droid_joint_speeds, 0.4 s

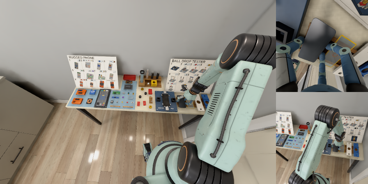R joints 32 41 111 10 22 58, 369 -248 20, 0 0 -100, -17 -99 0, 50, tips 0 -60 147, 16 10 148, -16 11 148. Torso joints 286. Base. Camera 42 202 744, 54 -6 -84, -11 -99 0

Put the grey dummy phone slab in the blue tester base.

[0.00, 0.00, 0.00, 0.00, 0.00, 0.00, 0.77, 0.000, 0.024, -0.004, -0.008, -0.018, -0.009, 0.008, -0.018, -0.009, 0.000, 0.000, 0.000, 0.000]
